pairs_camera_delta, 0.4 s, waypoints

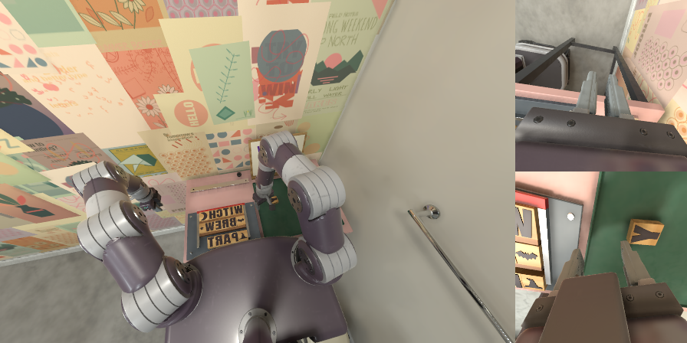R 27 170 906, -1 58 81, 82 -47 34, 58. L -505 184 878, 0 58 82, -21 -80 57, 17. Base. Head -12 54. Camera 907, 0 -58 -81

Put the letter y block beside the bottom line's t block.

R: position x=+59 y=-35 z=+24 rotation rx=+0.6 ry=+9.5 rz=+12.3 | L: position x=+0 y=+0 z=+0 rotation rx=-0.3 ry=-0.2 rz=+0.1 | base forward=+0 left=-1 turn_left=+0.0
